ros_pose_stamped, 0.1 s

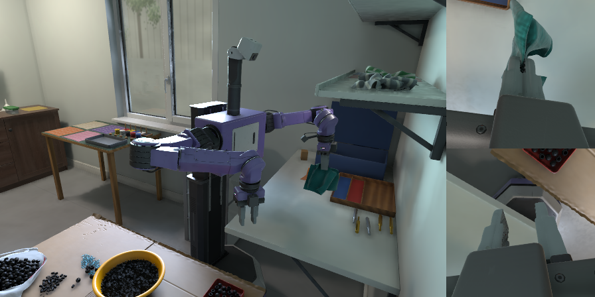R 380 -306 111, 0 0 -100, -54 -84 0, 33. L 448 165 188, 8 11 -99, 20 -97 -10, 4. Base. Camera 842 -967 651, -62 71 -33, 75 67 2
right_pose: {position: {x: 0.3799, y: -0.3064, z: 0.1111}, orientation: {x: -0.959, y: 0.283, z: -0.002, w: 0.002}}
right_gripper: {position: 0.0330}
left_pose: {position: {x: 0.4477, y: 0.1647, z: 0.1882}, orientation: {x: -0.993, y: -0.101, z: -0.044, w: 0.053}}
left_gripper: {position: 0.0039}
base: {forward: 0.0000, left: 0.0000, turn_left: 0.000}

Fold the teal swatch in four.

right_pose: {position: {x: 0.3799, y: -0.3065, z: 0.1110}, orientation: {x: -0.959, y: 0.283, z: -0.002, w: 0.002}}
left_pose: {position: {x: 0.4477, y: 0.1646, z: 0.1880}, orientation: {x: -0.993, y: -0.100, z: -0.044, w: 0.054}}
left_gripper: {position: 0.0015}
base: {forward: 0.0002, left: 0.0000, turn_left: 0.000}
